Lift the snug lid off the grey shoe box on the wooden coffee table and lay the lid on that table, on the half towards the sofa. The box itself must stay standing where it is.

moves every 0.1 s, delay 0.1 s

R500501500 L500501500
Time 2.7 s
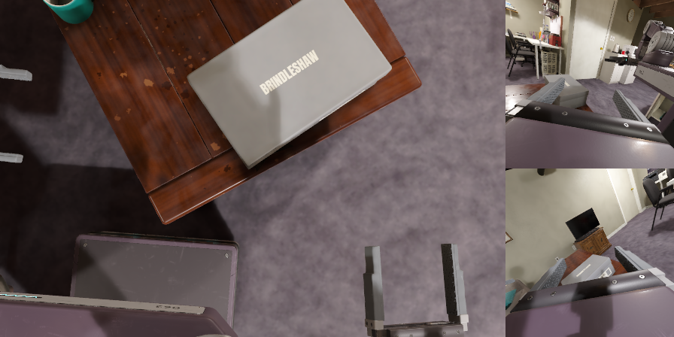C585 R557687239497507600596527501110e551620173 L419693285599507491491503400110e365633262

R500504500 L500504500
R500510500e500510500 L500511500e500510500
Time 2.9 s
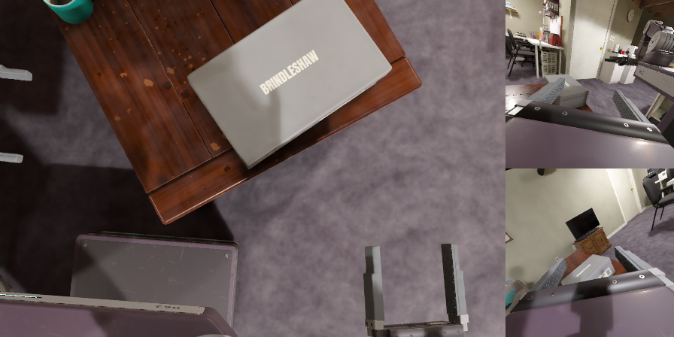C585 R557687239497507600596527501110e551620173 L419693285599507491491503400110e365633262

R500519500e499518500 L500519500e500518500
R499525500e500524500 L500524500e500524500
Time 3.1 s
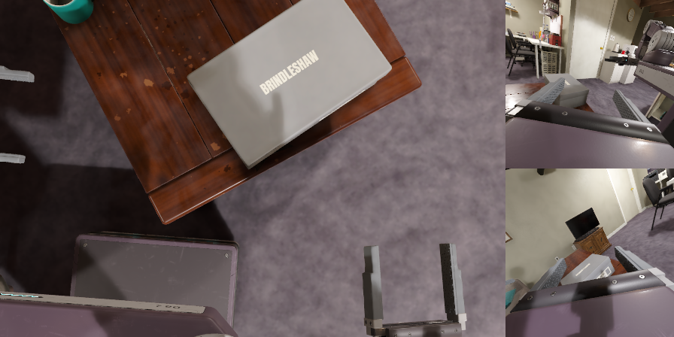C585 R557690239497507600596527501110e551622173 L419696285599507491491503400110e365635262

R499526500e501525500 L499526500e499525500
R500525500e501524500 L499525500e499524500
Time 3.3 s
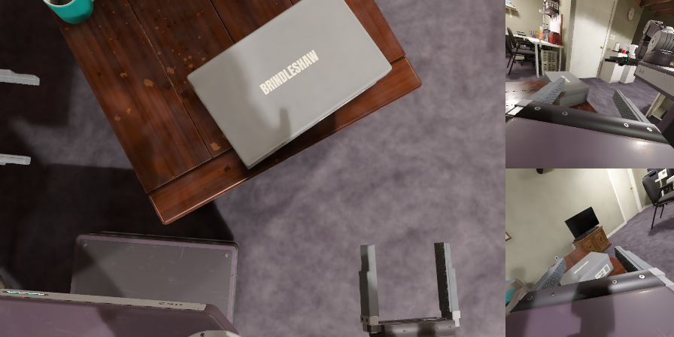C585 R557695239497507600596527501110e551627173 L419701285599507491491503400110e365640262

R500520500e499519500 L500520500e500519499
R500511500e498511501 L500512500e501511499
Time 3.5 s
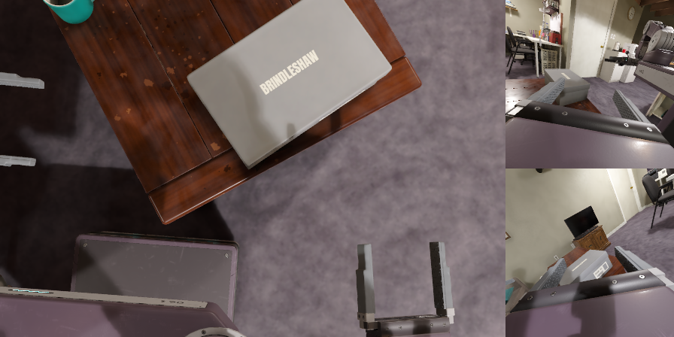C585 R557700239497507600596527501110e551632173 L419706285599507491491503400110e365646262

hold
hold
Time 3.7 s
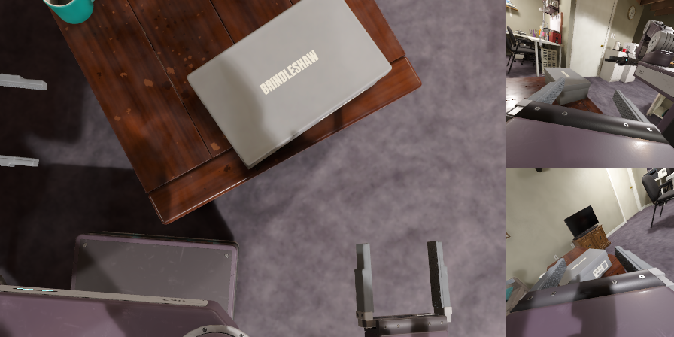C585 R557702239497507600596527501110e551635174 L419708285599507491491503400110e365648262

hold
hold
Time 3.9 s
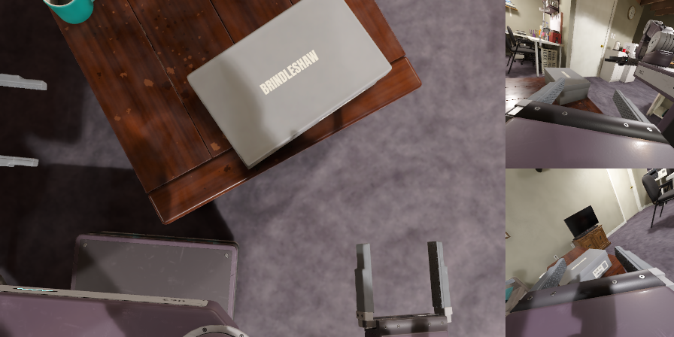C585 R557702239497507600596527501110e551634174 L419708285599507491491503400110e365648262

R499502500500500500494 L501502500500500500484
R496505503499499503500 L507504499500500502500
R491509506497498506487 L514507498500500504469
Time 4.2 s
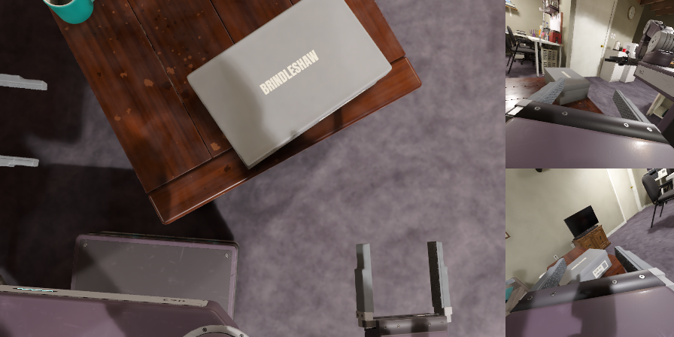C585 R557702239497507600596527501110e551635174 L419708285599507491491503400110e365649262

R486513509495498510500 L522511497500501505500
R482516512493497513494 L528514495500501507484
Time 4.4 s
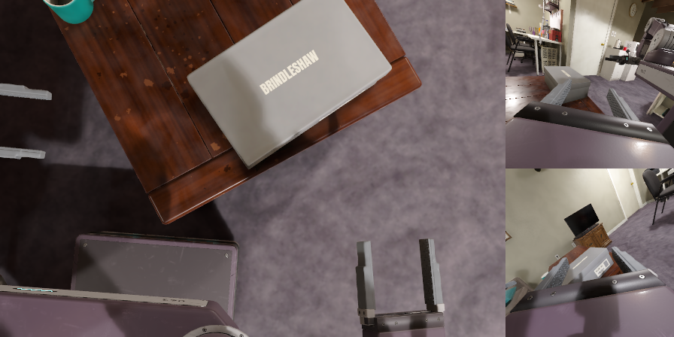C585 R555704240495509600595531502097e551635175 L422709284599510491491503400079e367647263

R479519514492496515500 L532517494500501508500
R477520514492496516494 L534518493500500508484
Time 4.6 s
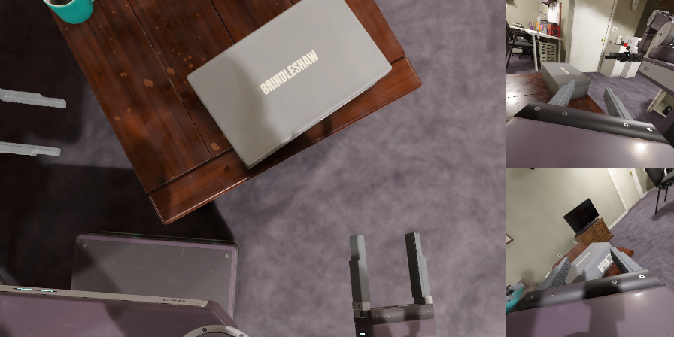C585 R551708244491514599591542502091e552635178 L430713283598516490490502401063e373645264

R476520514492496516500 L534519492500500508500
R476520514491496516494 L534520492500500508485
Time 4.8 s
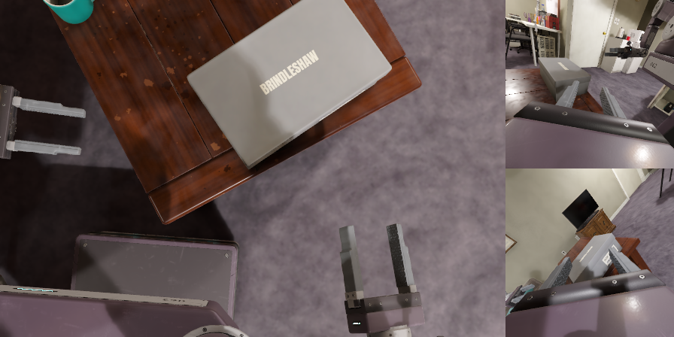C585 R547711246488517598586551502085e553636180 L435716282598520490489502401047e376644265

R476520514491496516500 L534521492500499507500
R476520514491496516493 L534522492500499507484
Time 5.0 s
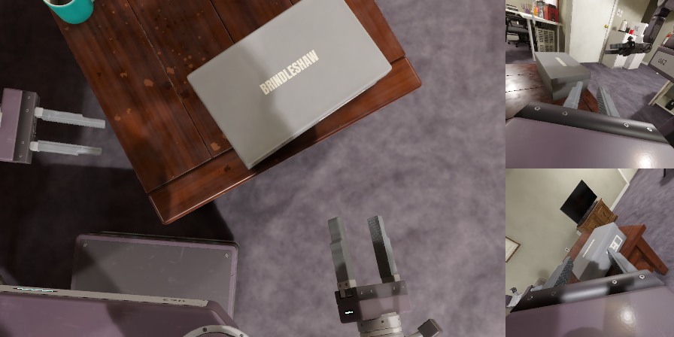C585 R542715249483521596580561501079e554637183 L443720280596525490489501401032e382643266

R476520514491496516500 L534522492500499507500
R475519514491497516494 L534521492500499507484
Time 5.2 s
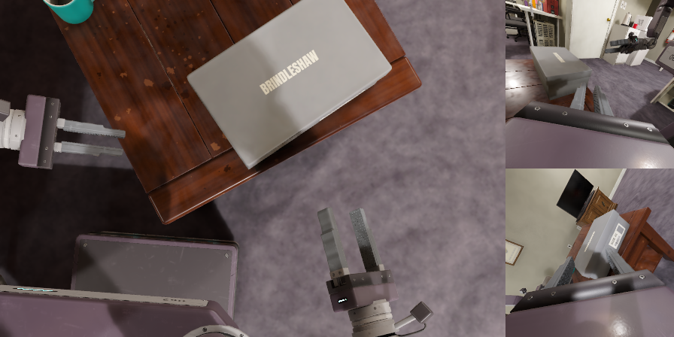C585 R535720253476526594570572498072e556640190 L452725278594531490490501401016e391643268

R475519514491497516500 L534521491500499507500
R474519514491496516500 L534521490500499508500
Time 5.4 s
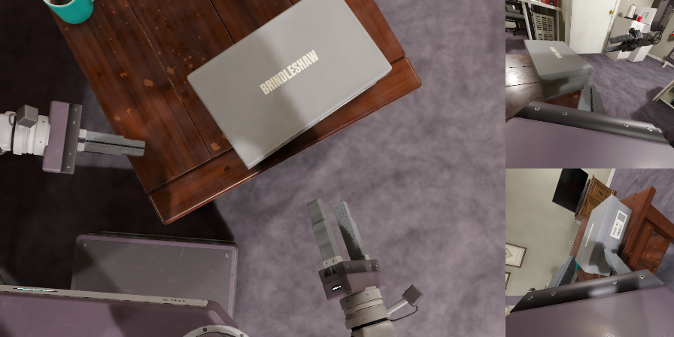C585 R532723255472528592563578496066e556641193 L458728277593535491490500400000e394643268

R474518514491496515500 L534521490501499508500
R474518513490497515500 L533520491501499508500
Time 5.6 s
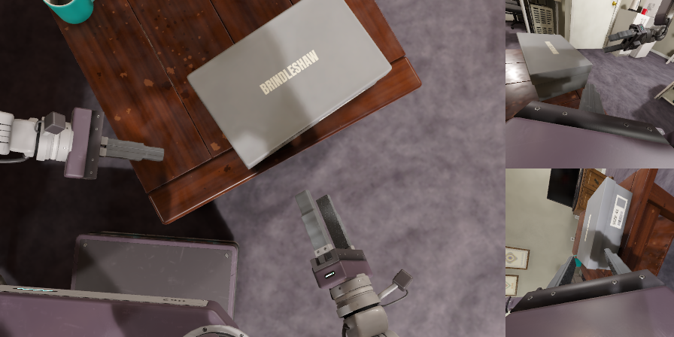C585 R526727259466530589553584492066e557644198 L465733275591540491491499400000e402644268

R474518513490497516500 L533520491501499508500
R475518513491497516500 L533520491501499508500
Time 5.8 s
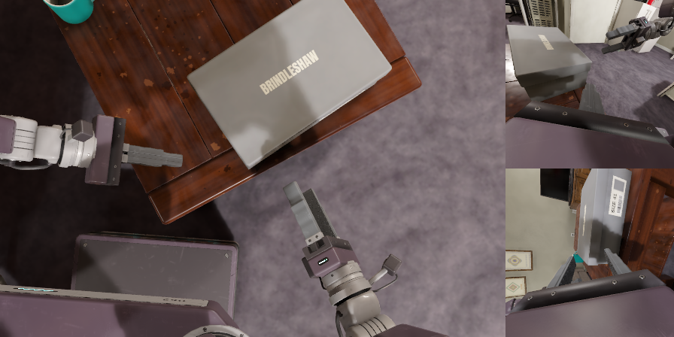C585 R521730261460532586543589487066e557646204 L472737273589545492491500400000e409644267

R476516512492497514500 L531519492501498507500
R479514510492498512500 L528516492501498506500
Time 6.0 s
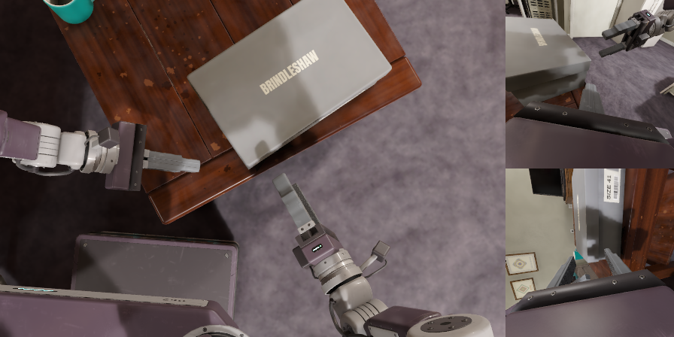C585 R515734264454532583533593482066e557650211 L479741271586551492491500400000e417644265

R483511508493499509500 L522513493501499505500
R487509506495499507500 L515510495501499503500
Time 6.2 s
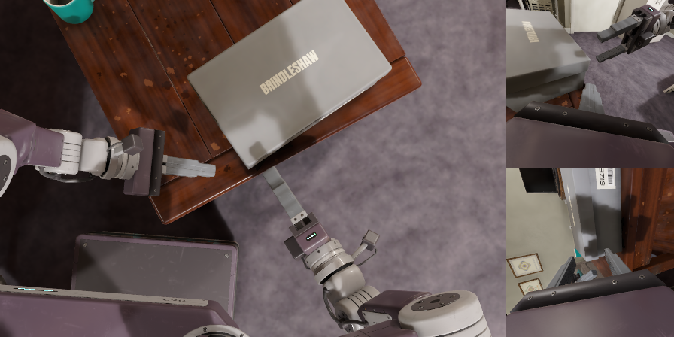C585 R511737267450532580524594477066e556653216 L485745269583555494493500400000e424645262

R493505503 L507505497
hold
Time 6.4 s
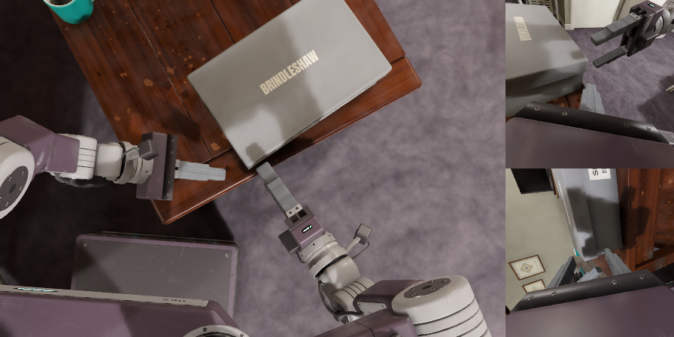C585 R508739268447533578519594473066e555655219 L489747268582557494493500400000e427646261

L500500500500500500500
hold
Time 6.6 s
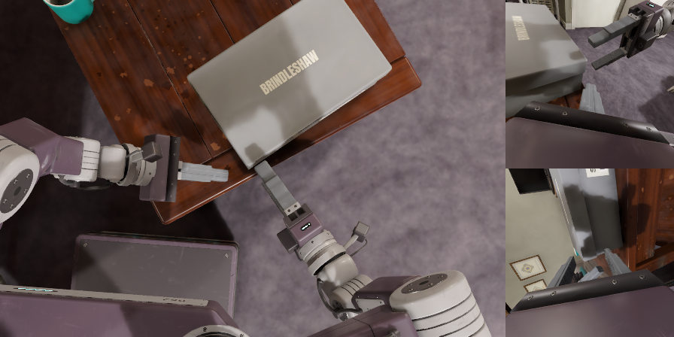C585 R507739269447533578518595473066e555655220 L490747267582557495493500400000e428646260

hold
R494503506503500502495 L507503504
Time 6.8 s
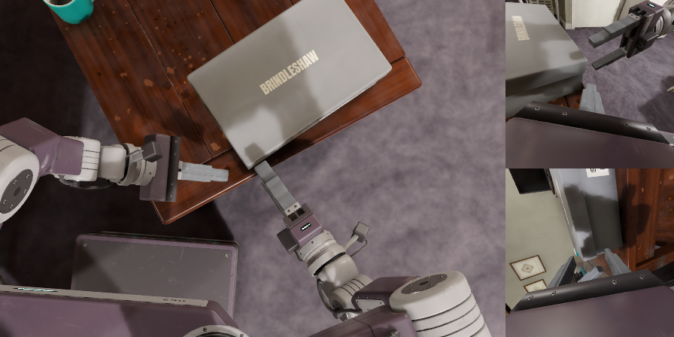C585 R507739268447533578518594473066e555655220 L490747267582557495493500400000e428646260

R490504513507500505491 L513506508
R489505515508500505500 L515508509
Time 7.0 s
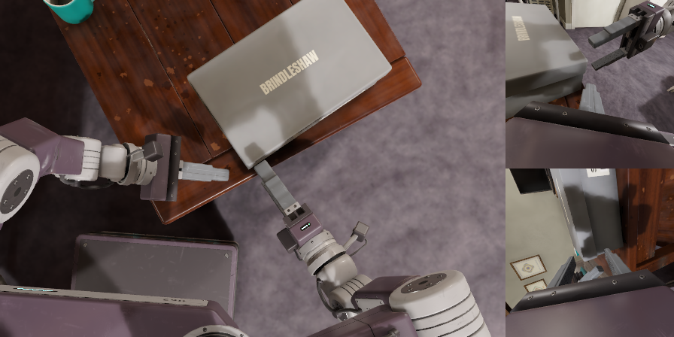C585 R506739269447531579517595474062e554656221 L491747268582557495493500400000e429646260

R490504512506500504500 L513506508500499500500
R493503508504500503500 L508504505
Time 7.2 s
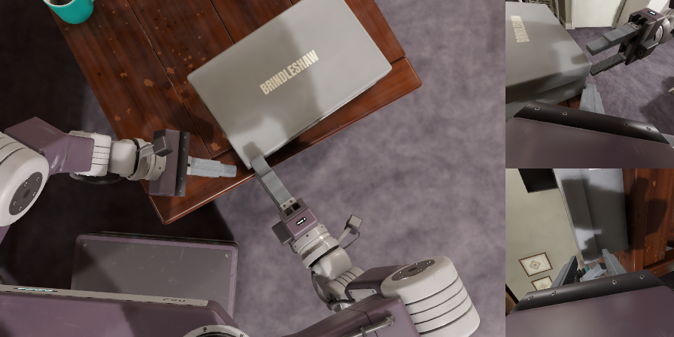C585 R504740273445524580513597480057e554662224 L494749270582557494493500400000e430649260

R496502505503500502500 L504503503
hold
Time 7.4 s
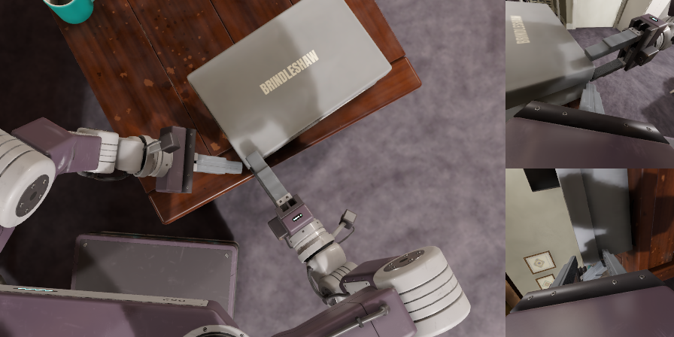C585 R502741275444520581511598483057e553666226 L496750271582557495494500400000e431650260

hold
hold
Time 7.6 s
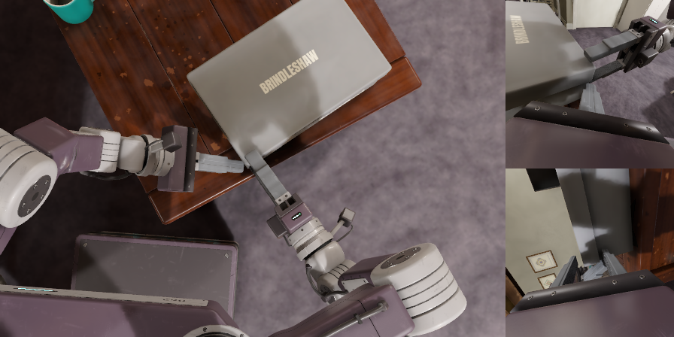C585 R502741275444519581510598485057e552667227 L497750272582557495494500400000e432650260

R500501500500500500460
R500501500500500500460
R500501499500500500460
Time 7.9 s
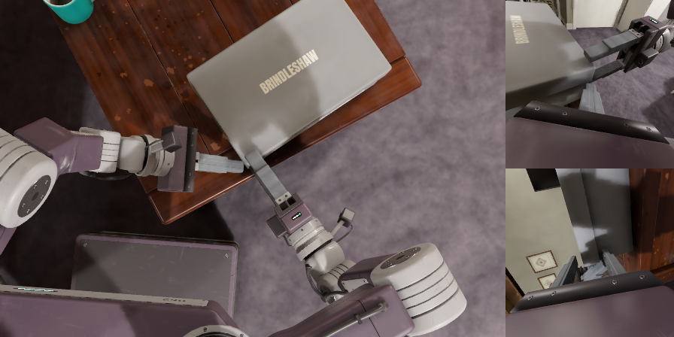C585 R502741275444519581510598485057e552667227 L497750272582557495494500400000e432650260

hold
R499500500500500500465
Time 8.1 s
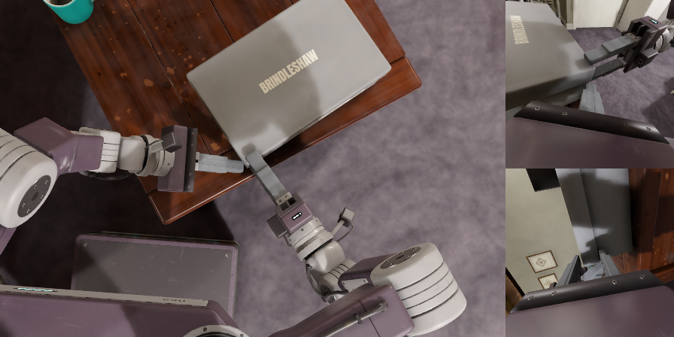C585 R502741275444519581510598485035e552667227 L497750272582557495494500400000e432650260

R499500500
hold
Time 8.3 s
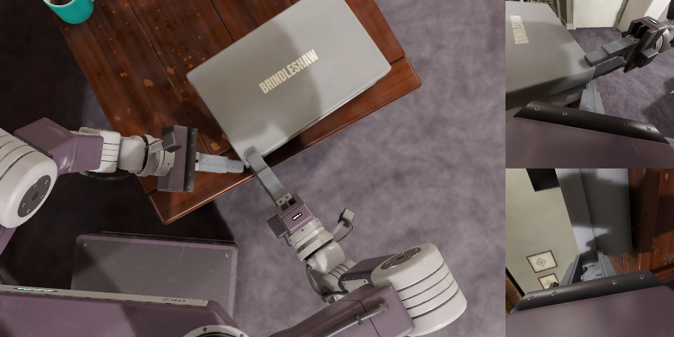C585 R502741275444519581510598484035e552667227 L497750272582557495494500400000e432650260

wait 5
L500501499
hold
hold
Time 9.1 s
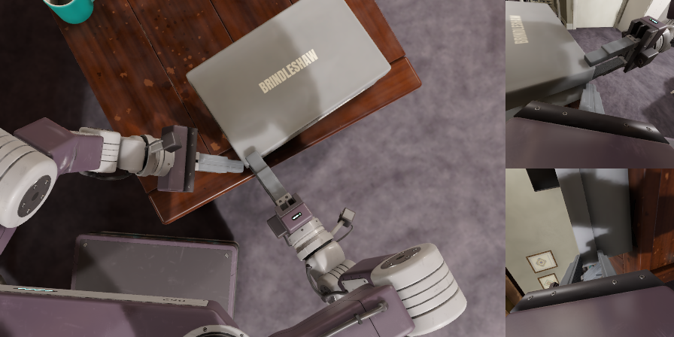C585 R502741275444519581510598484035e552667227 L497750272582557495494500400000e432650260

L499501500
hold
L500501500
R499501499 L502501501
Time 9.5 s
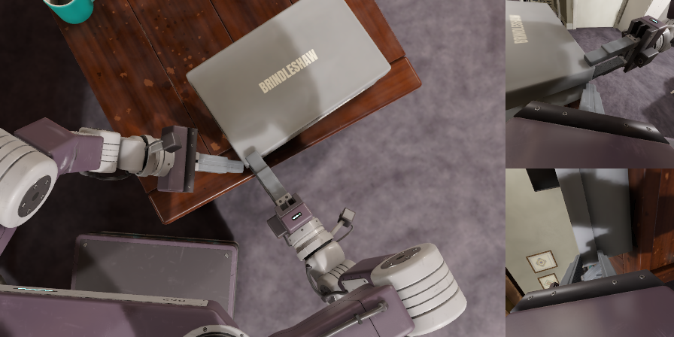C585 R502741275444519581510598484035e552667227 L497750272582557495494500400000e432650260

R498501499 L504501503
R497501498 L504501504
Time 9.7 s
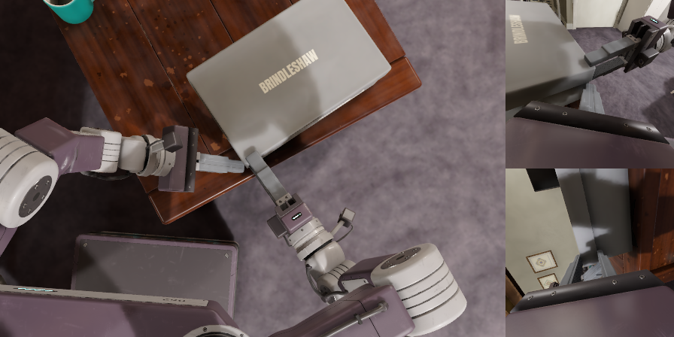C585 R502741275445519581510598485035e552667227 L497750272582557495494500400000e432650260

R496500497 L504501503
R495498497 L504502503
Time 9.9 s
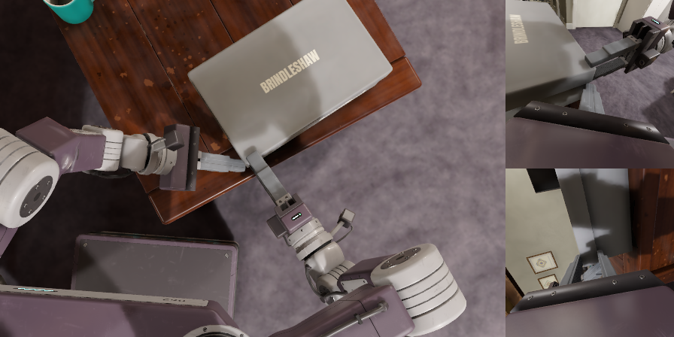C585 R502741275445518582510598485035e552667227 L497750272582558495494500400000e432651260

R495496497
R495496497
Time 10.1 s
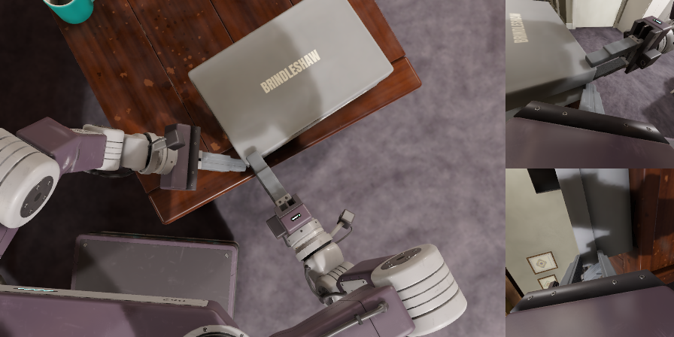C585 R502741275446519582511598485035e552667226 L498750272582557494493500400000e432651260

R495496497
R496497498 L502502502
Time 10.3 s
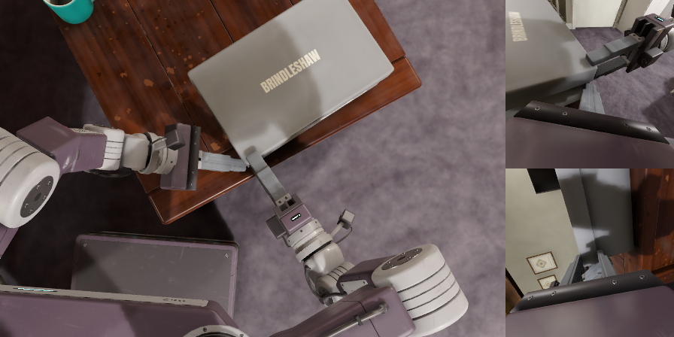C585 R502740275446519582511598484035e552666226 L498751272582557494493500400000e432651260

R496498498
R497498499501498501500 L499501500
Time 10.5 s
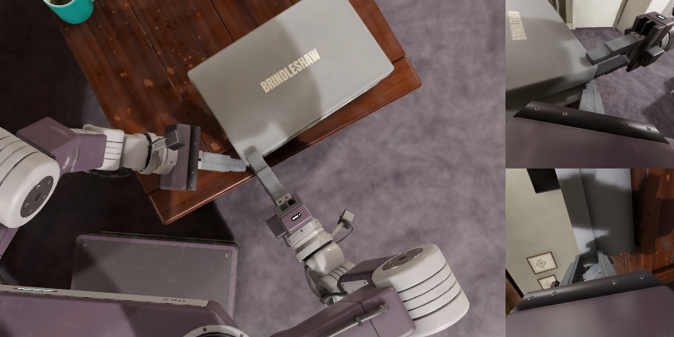C585 R502739275446519582511598484035e552665227 L498751272582557495493500400000e432651260

R498497499 L496500498
R499496499 L496500497
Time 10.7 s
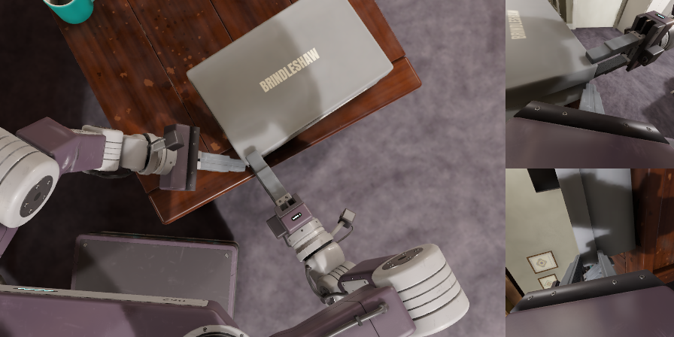C585 R502739275445518581510598485035e552665227 L497750272582557495494500400000e432651260

R500494500501500500500 L497500498
R500492500
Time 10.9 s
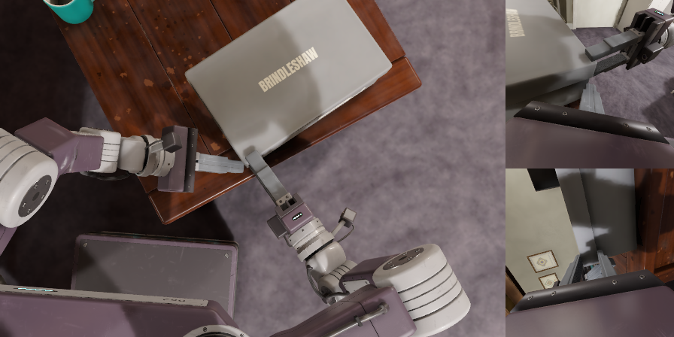C585 R502738275444518581510598485035e552664227 L497750271582557495494500400000e432650260

R500491500
R500494500
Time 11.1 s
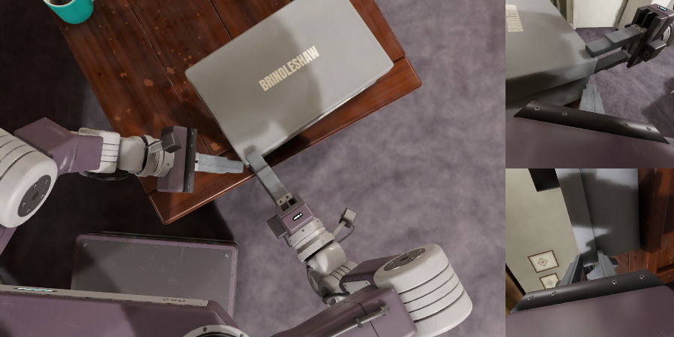C585 R502736275445518581510598485035e552663226 L496750272582557495494500400000e432650260

R499498500501500500500
hold
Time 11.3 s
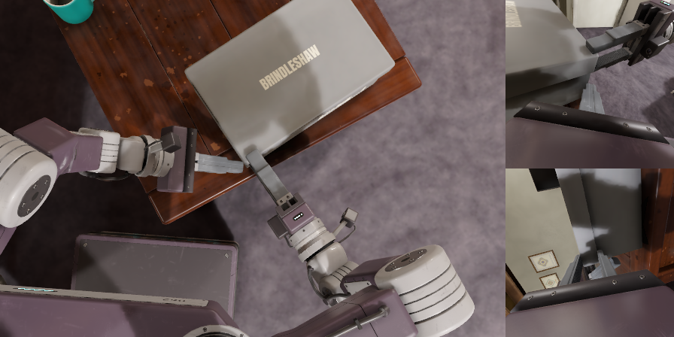C585 R502735275445518581510598485035e552661226 L496750272582557495494500400000e432650260

hold
R500495499 L489497500
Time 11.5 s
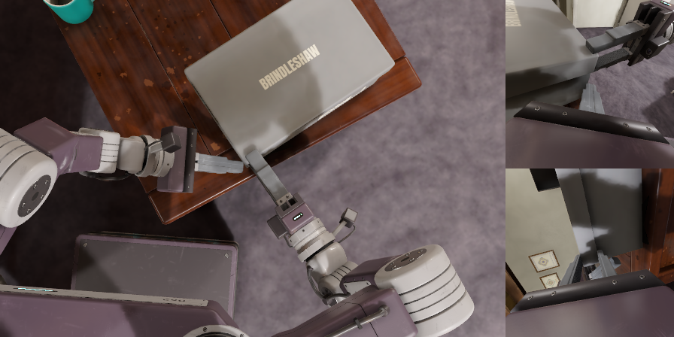C585 R502735275445518581510598486035e552661226 L496750272582557495494500400000e432650260

R499488499 L478492500499500500500
R497479501 L466488499498501500500
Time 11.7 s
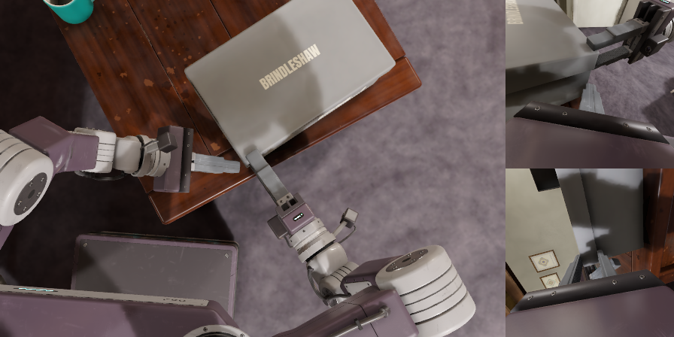C585 R502733275445518581510598485035e552660226 L493749272582557495494500400000e431650260

R493474503 L459485497498501499500
R482475508 L455483496498501499500
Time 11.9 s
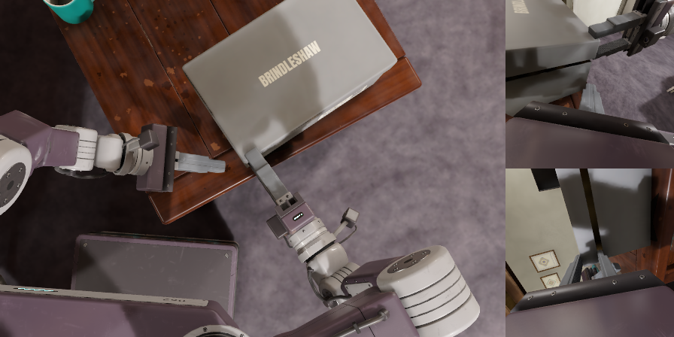C585 R501728276445518581510598485035e552656226 L486746271582557494494499400000e426646262

R469481513 L455483495498500499530
R460489517501499500500 L455483495
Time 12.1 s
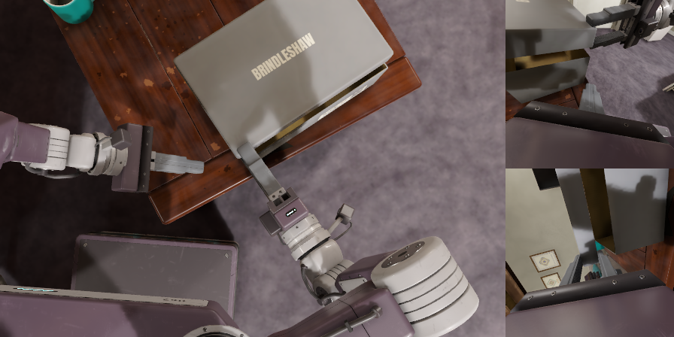C585 R497723278445518581510598485035e549650229 L476742271582556493494497400000e418643264

R456495518 L456482495500499500540
R454499519 L456483494501499500540
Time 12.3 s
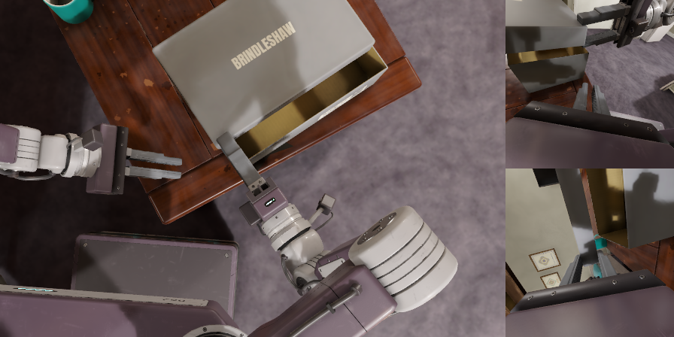C585 R488721282444518581510598485035e543649237 L467738270583556494495497400027e411639264

R454500519 L457483494501498500540
R453501520 L457484493502497500500
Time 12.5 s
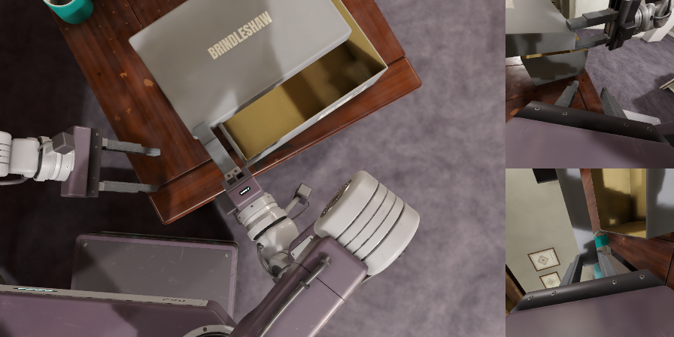C585 R476721287444518581510598485035e527650252 L455733268583556496497498400079e399632263

R451501520 L459485492502497501500
R450503520 L468488492502497501500
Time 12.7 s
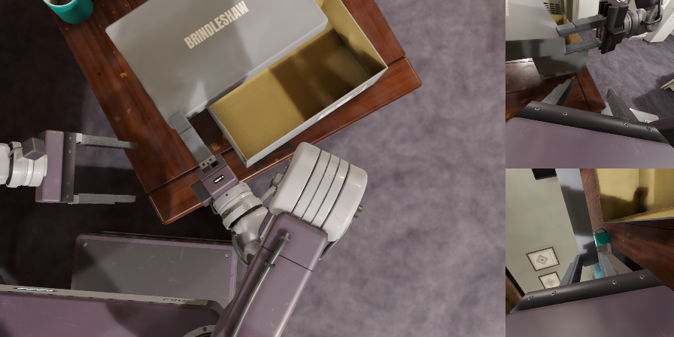C585 R468721290444518581510598485035e520650256 L449731267583556499499500400080e395630262

R451506520 L478491494
R453513520 L488496496501499500500
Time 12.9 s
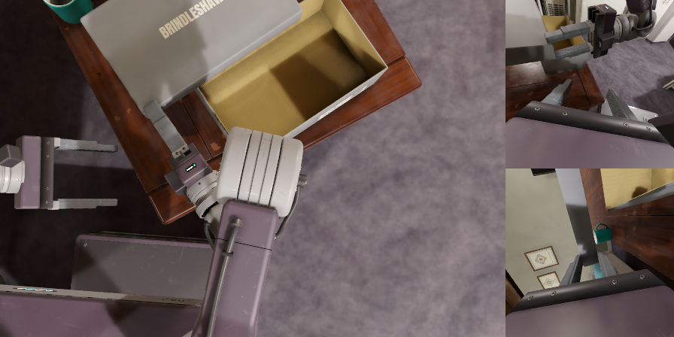C585 R458722295444518581510598485035e504650261 L443728266582557502501501400080e388627259

R458522518
R472535512500500499500
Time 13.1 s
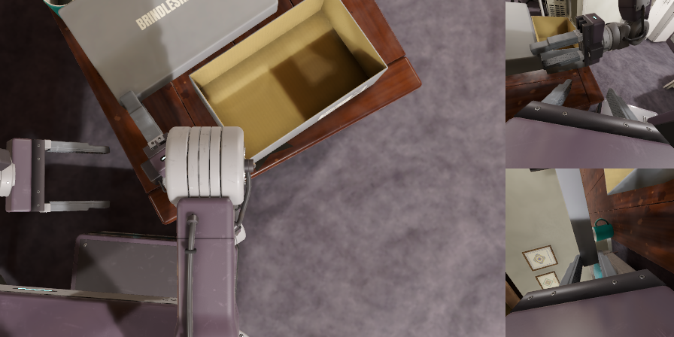C585 R448725299444517581510598486035e489652263 L441727265582557503502502400080e385626258

R487546506498500498500
R496548501496500497500
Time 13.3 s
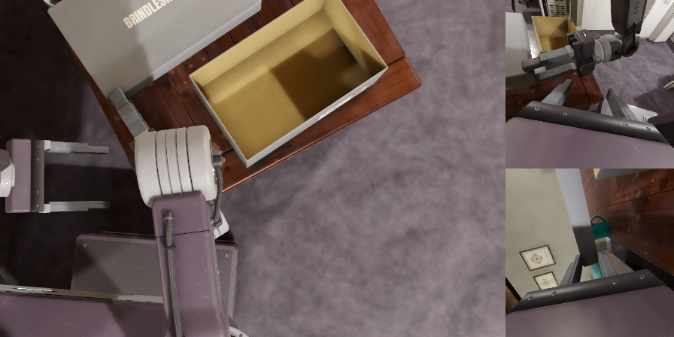C585 R443733301444518581511598486035e480657263 L441727265582557503502502400080e385626258

R500544500495500496500
R501536499495500496500
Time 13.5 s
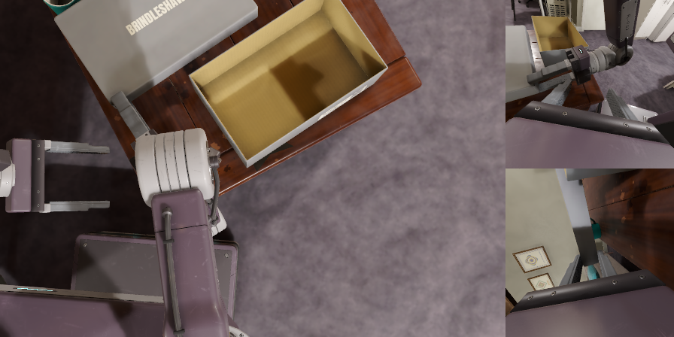C585 R442742301444522580513598483035e478665264 L441727265582557503502502400080e385626258

R501530499496500497500
R500524499497500498500
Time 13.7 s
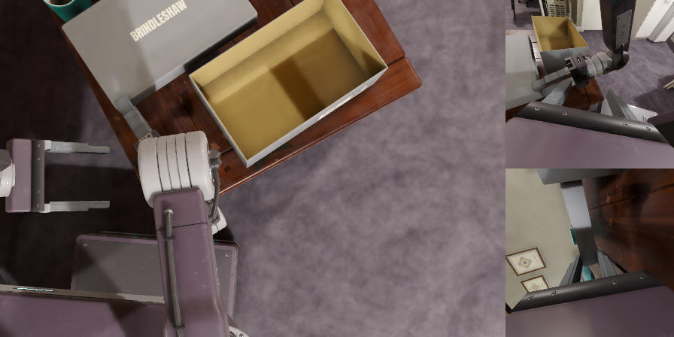C585 R443749301444526579515597479035e478670264 L441727265582557503502502400080e385626258

R500519500497500498500
R501514500
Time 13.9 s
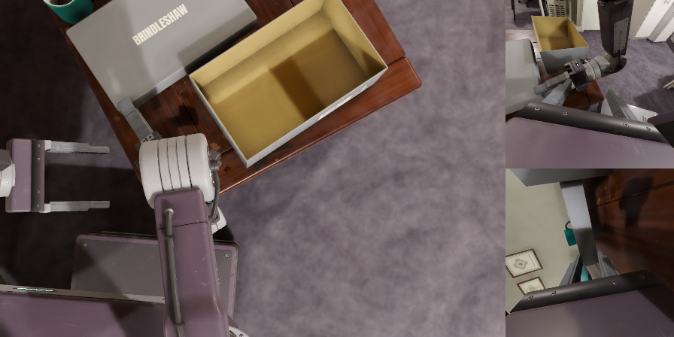C585 R442754301445528578516596477035e478673263 L441727265582557503502502400080e385626258

R501509500499500499500
R501505500
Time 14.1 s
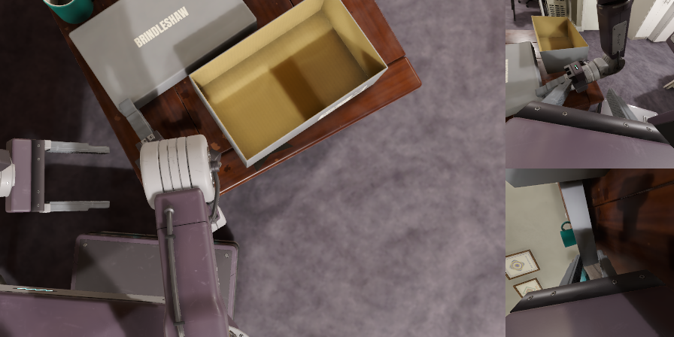C585 R443757302445530578517596476035e478675263 L441727265582557503502502400080e385626258

R500503499
R500502499499501498500
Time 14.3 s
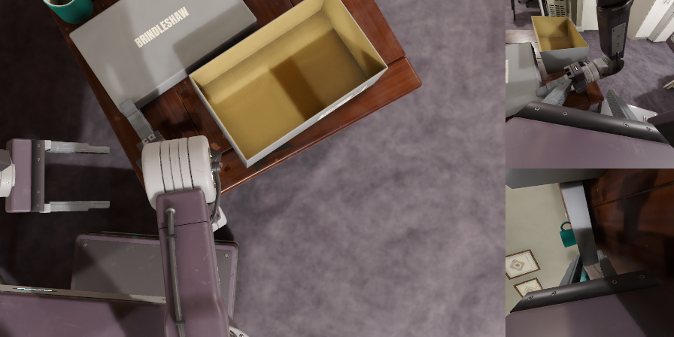C585 R443757302445529578517596476035e478676263 L441727265582557503502502400080e385626258

hold
hold
